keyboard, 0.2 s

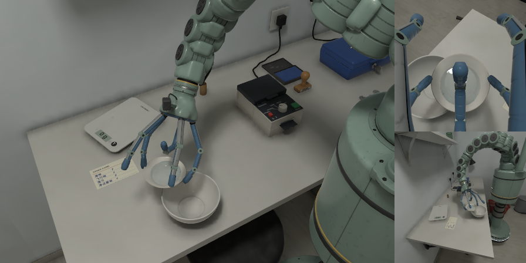R -93 678 556, -28 72 -64, -31 56 77, 120, tips 0 -100 191, 95 -31 192, 35 48 193, 23 -32 116, -57 -19 193. Camera 812, -1 70 72, 100 1 0

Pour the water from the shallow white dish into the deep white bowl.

> d33 w13 q1 x15
